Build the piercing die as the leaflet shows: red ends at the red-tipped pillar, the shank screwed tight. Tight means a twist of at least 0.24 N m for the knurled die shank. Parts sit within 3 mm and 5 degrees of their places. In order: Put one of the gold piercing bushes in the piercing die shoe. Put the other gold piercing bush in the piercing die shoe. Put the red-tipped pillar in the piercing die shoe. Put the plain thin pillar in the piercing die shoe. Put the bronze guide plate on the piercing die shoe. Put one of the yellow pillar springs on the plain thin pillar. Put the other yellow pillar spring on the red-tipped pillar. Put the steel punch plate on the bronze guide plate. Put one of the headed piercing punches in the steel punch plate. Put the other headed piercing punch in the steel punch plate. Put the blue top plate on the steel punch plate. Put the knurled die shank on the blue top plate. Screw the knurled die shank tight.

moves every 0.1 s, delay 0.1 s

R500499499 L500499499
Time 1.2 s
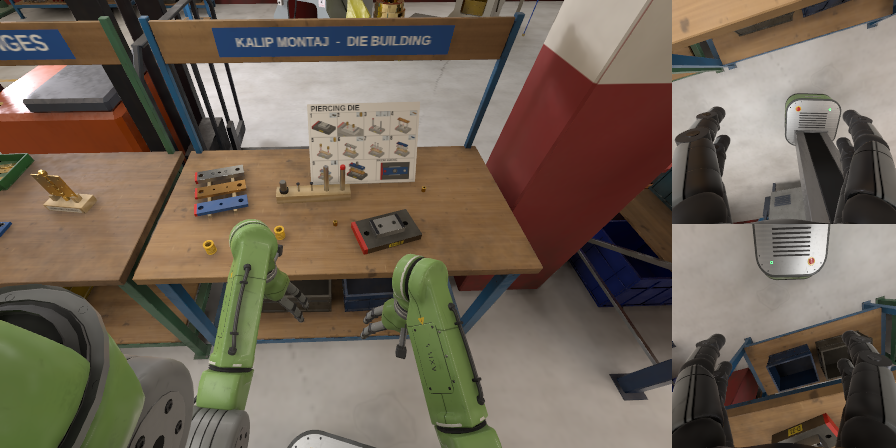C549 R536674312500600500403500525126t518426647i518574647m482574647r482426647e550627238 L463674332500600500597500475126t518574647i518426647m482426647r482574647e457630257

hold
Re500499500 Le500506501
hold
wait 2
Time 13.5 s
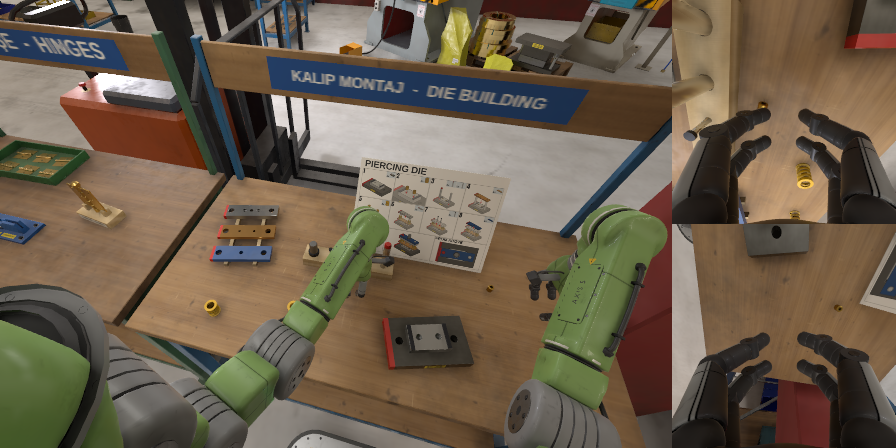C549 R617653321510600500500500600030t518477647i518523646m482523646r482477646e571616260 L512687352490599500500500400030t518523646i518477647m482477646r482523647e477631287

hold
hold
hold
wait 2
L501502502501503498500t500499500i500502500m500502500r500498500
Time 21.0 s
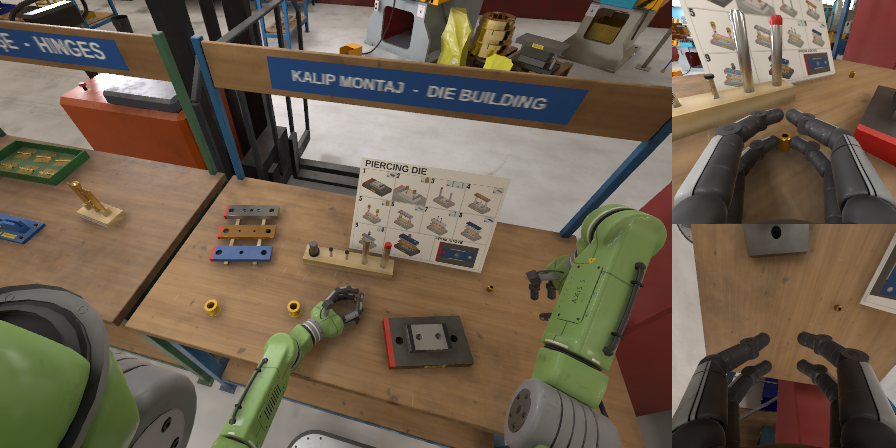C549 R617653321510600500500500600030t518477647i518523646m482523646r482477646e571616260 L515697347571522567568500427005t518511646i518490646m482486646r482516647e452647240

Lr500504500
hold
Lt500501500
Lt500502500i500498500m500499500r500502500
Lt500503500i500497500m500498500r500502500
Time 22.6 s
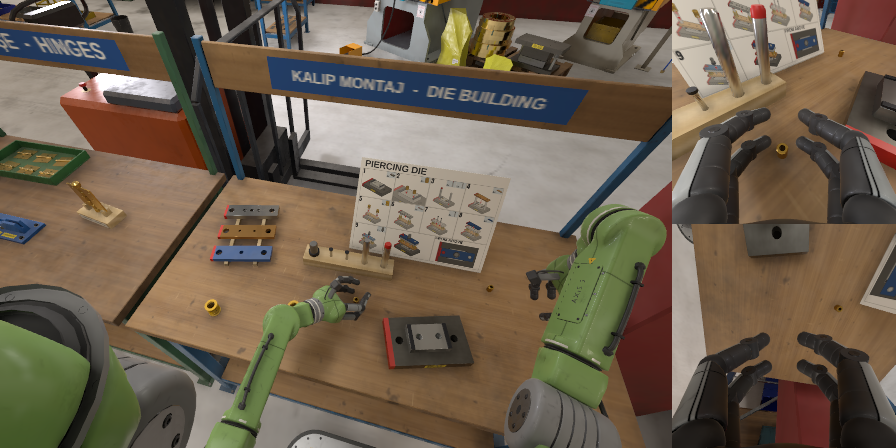C549 R617653321510600500500500600030t518477647i518523646m482523646r482477646e571616260 L517691348573549548555500417030t518523647i518477647m482477647r482523647e454644244

L499491503485518532500
L498492502486518533500
L497493500488518533500
L496494499490518533500
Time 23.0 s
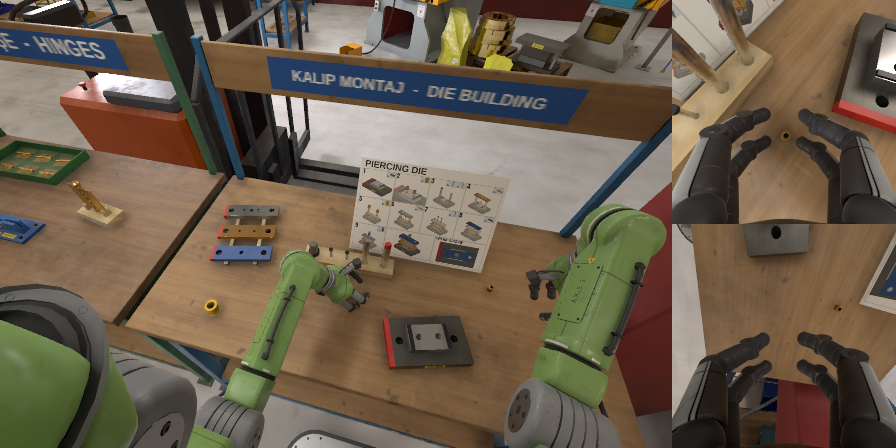C549 R617653321510600500500500600030t518477647i518523646m482523646r482477646e571616260 L516689348550584519534501406030t518523647i518477647m482477647r482523647e459640263

L495495498492518534500
L495496497495517532500
L496497496497516529500
L497498497498511521500
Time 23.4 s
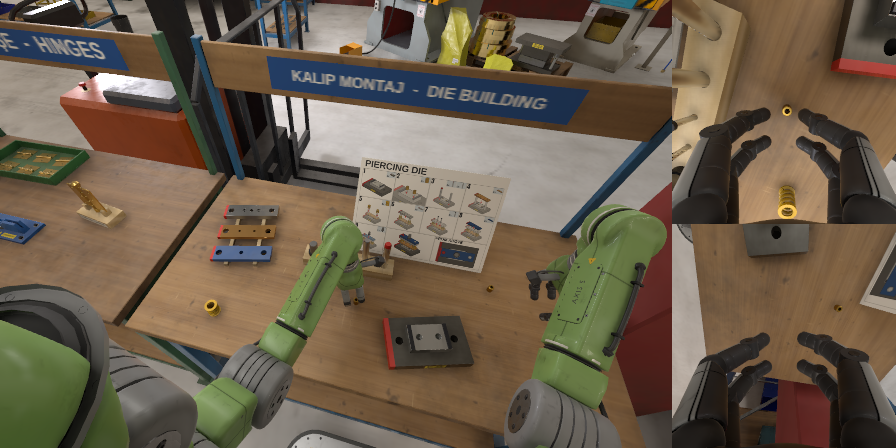C549 R617653321510600500500500600030t518477647i518523646m482523646r482477646e571616260 L512687347509600502510501401030t518523647i518477647m482477647r482523647e469633279

L499498498499506511500
hold
hold
hold
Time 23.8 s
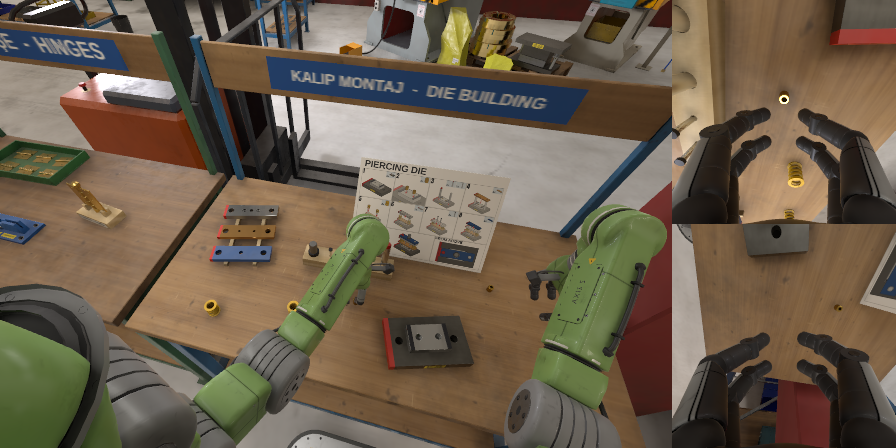C549 R617653321510600500500500600030t518477647i518523646m482523646r482477646e571616260 L511687347489599500499500400030t518523647i518477647m482477647r482523647e474631282

hold
hold
hold
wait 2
L499507499
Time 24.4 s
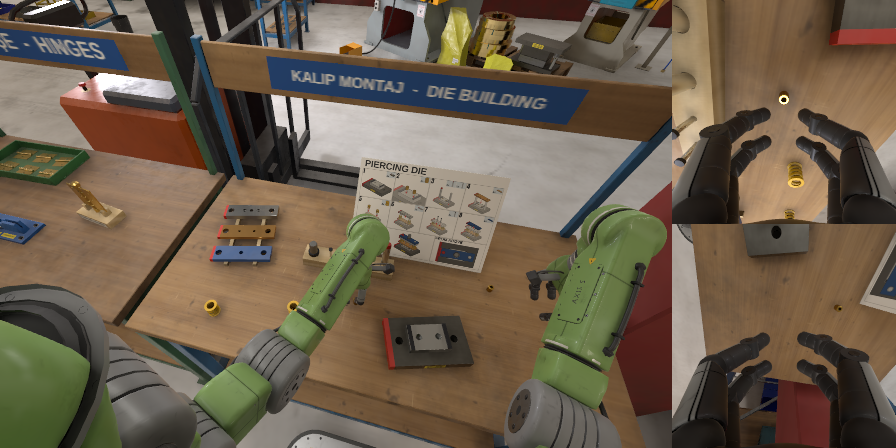C549 R617653321510600500500500600030t518477647i518523646m482523646r482477646e571616260 L511687347490599500499500400030t518523647i518477647m482477647r482523647e475630282

L499516499
L500521500
L500522500
L500519500
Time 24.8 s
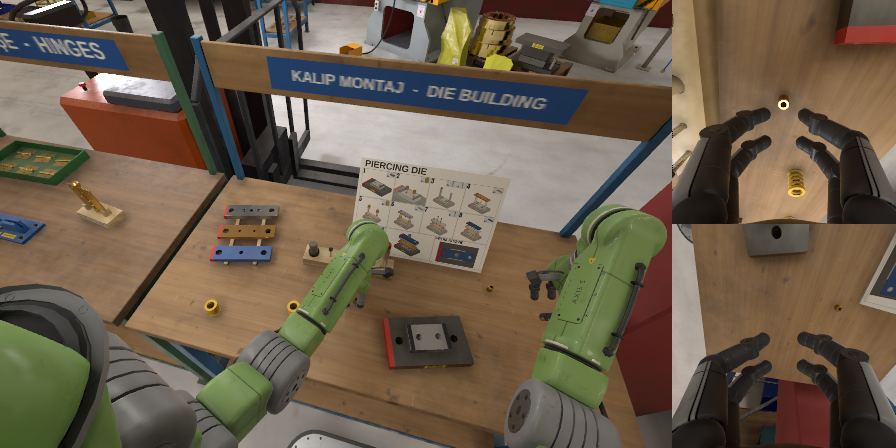C549 R617653321510600500500500600030t518477647i518523646m482523646r482477646e571616260 L511692347489599500499500400030t518523647i518477647m482477647r482523647e475632283

L499516499
L499509499
hold
hold
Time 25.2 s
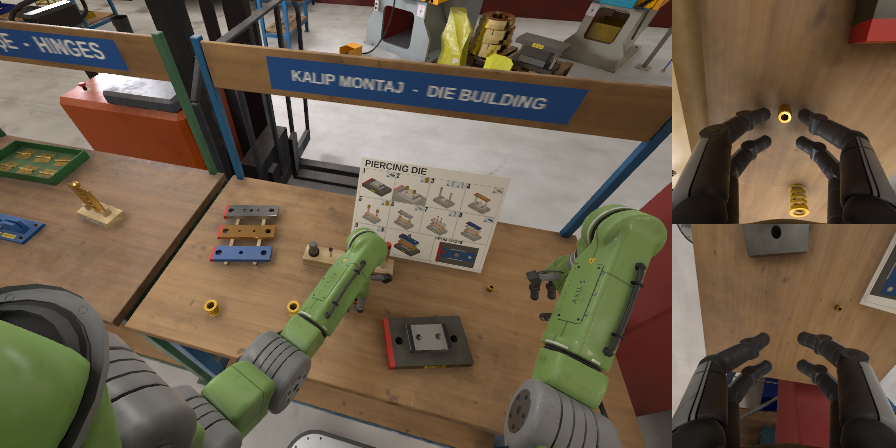C549 R617653321510600500500500600030t518477647i518523646m482523646r482477646e571616260 L511699347489599500499500400030t518523647i518477647m482477647r482523647e475633283

hold
Lt500496500i500503500m500503500r500497500
Lt500494500i500506500m500506500r500495500
Lt500494500r500495500
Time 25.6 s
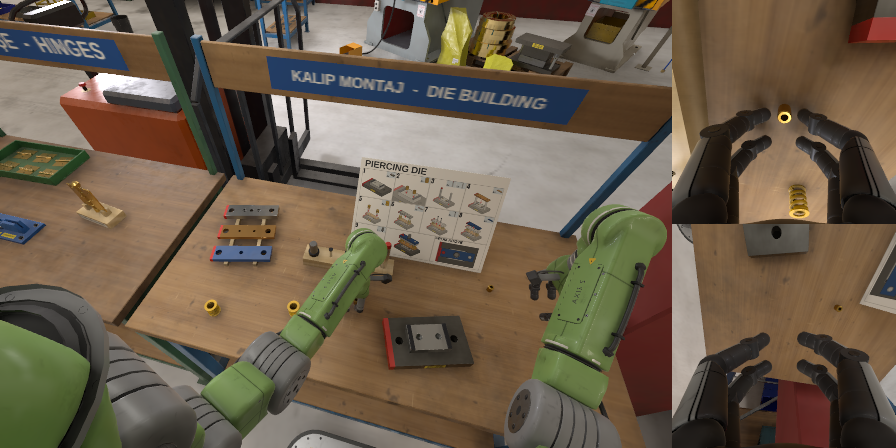C549 R617653321510600500500500600030t518477647i518523646m482523646r482477646e571616260 L511699347490599500499500400027t518521647i518478647m482478647r482522647e475633283

Lt500494500i500506500m500506500r500495500
Lt500494500i500506500m500506500r500495500
Lt500494500i500506500m500506500r500495500
Li500506500m500506500r500495500
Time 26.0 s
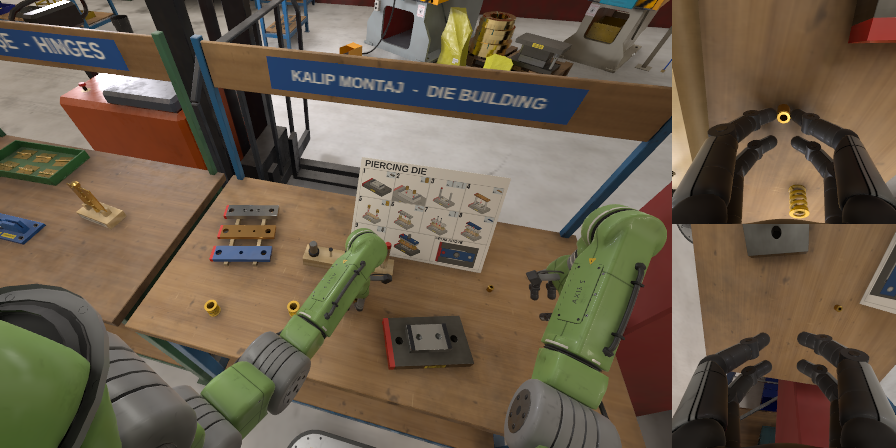C549 R617653321510600500500500600030t518477647i518523646m482523646r482477646e571616260 L511699347490599500499500400013t518514647i518484647m482485647r482516647e475633282

Lt500499499i500501499m500506500r500495500
Lt500500499m500506500r500495500
Lm500506500r500495500
Lr500495500
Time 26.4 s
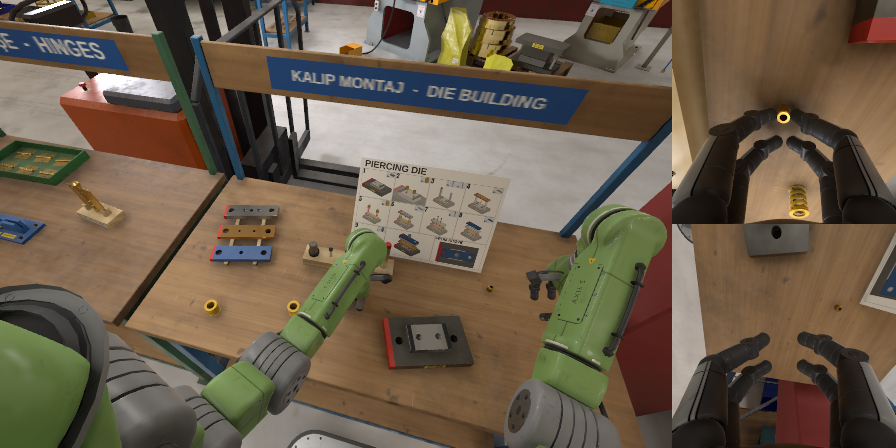C549 R617653321510600500500500600030t518477647i518523646m482523646r482477646e571616260 L511699347490599500499500400013t518514647i518484647m482492647r482510647e475633282

Lr500495500
Lt500495498i500505498m500505497r500496498
Lt500492497i500511496m500510495r500491495
L499498499t500492497i500511496m500511494r500491495
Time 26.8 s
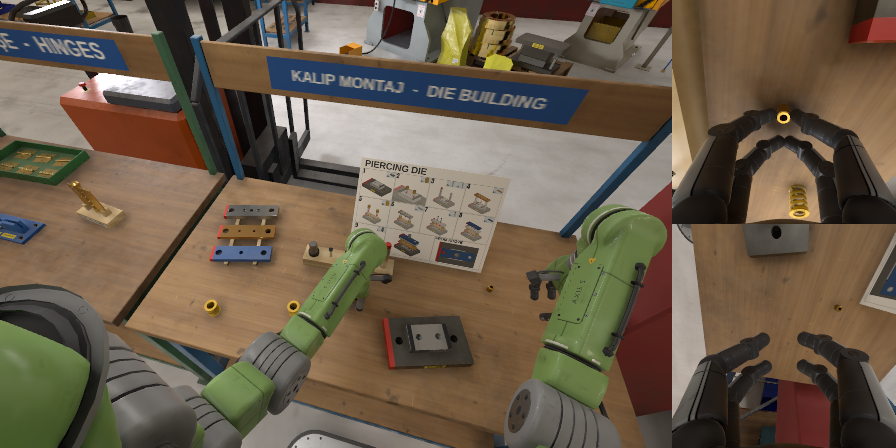C549 R617653321510600500500500600030t518477647i518523646m482523646r482477646e571616260 L511699347490599500499500400012t518513647i518485647m482495647r482507647e475633282

L500490498i500511496
L502480497
L511470493
L521466486
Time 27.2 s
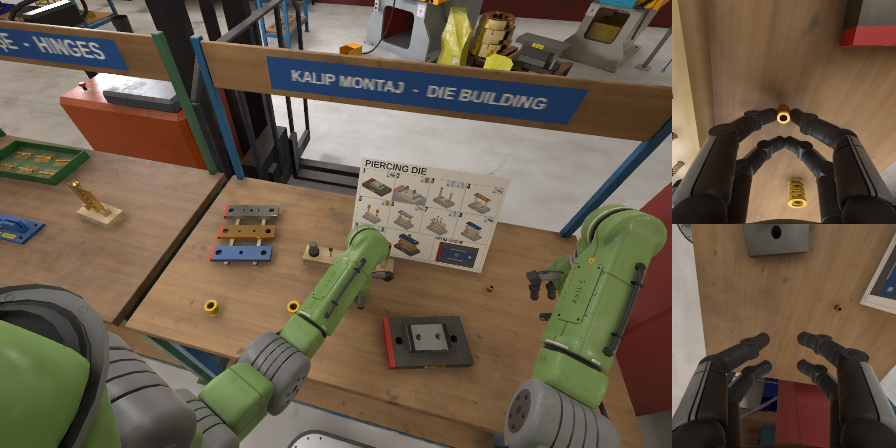C549 R617653321510600500500500600030t518477647i518523646m482523646r482477646e571616260 L512694346490599500499500400011t518512647i518485646m482495646r482507646e475633282

L534472479
L543482474
Re501499501 L548488471e523492500
L549489471e524492499
